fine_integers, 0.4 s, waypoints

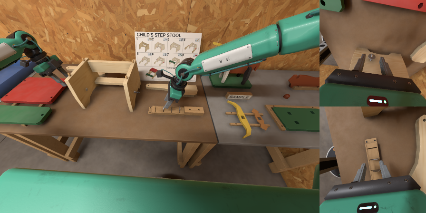R 532 -5 80, -1 32 -95, 100 1 -1, 41. L 609 545 131, -1 -32 -95, 100 -2 0, 44. Base. Camera 132 7 537, 63 4 -77, 6 -100 0
53216,-493,7984,-20291,-20487,-3259,4095,60890,54516,13083,20661,20307,-3418,4371,0,0,0

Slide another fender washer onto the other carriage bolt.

53780,121,3218,-20342,-20537,-3166,4095,60886,54497,13089,20653,20306,-3414,4371,1,2,-4
